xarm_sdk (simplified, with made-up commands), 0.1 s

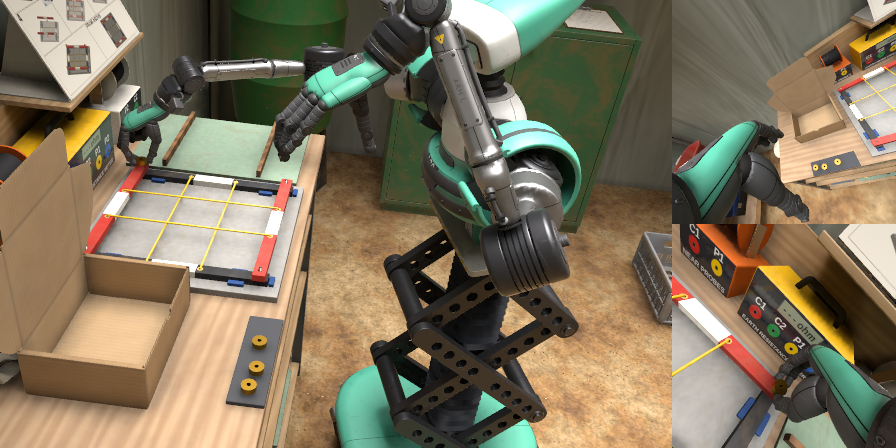R 698 -281 920, 0 -1 -100, 100 -6 0, 15, tips 13 32 124, 24 63 125, 6 62 124, -10 40 61, -21 40 55. L 413 323 1268, 0 0 -100, -100 0 0, 96, tips 15 12 123, 21 -106 124, 4 -106 125, -13 -107 122, -28 -104 102. Base. Camera 589 1151 1701, -20 -81 -55, -98 18 9
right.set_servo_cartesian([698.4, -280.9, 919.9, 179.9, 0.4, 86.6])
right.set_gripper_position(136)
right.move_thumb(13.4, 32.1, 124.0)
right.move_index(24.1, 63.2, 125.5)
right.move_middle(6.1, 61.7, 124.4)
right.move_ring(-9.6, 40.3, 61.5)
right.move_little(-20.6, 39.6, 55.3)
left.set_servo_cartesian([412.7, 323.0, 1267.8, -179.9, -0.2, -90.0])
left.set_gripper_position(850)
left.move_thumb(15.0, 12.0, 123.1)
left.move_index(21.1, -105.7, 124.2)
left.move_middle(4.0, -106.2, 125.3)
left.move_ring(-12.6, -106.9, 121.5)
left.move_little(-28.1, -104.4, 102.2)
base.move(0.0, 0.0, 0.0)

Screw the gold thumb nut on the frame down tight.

right.set_servo_cartesian([699.4, -279.3, 920.7, 179.9, 0.4, 61.9])
right.set_gripper_position(4)
right.move_thumb(18.3, 47.5, 119.5)
right.move_index(22.1, 53.2, 122.9)
right.move_middle(5.6, 55.2, 121.7)
right.move_ring(-9.6, 40.3, 58.6)
right.move_little(-20.1, 40.0, 54.2)
left.set_servo_cartesian([412.7, 323.3, 1267.9, -179.9, -0.2, -90.0])
base.move(0.1, 0.0, 0.0)
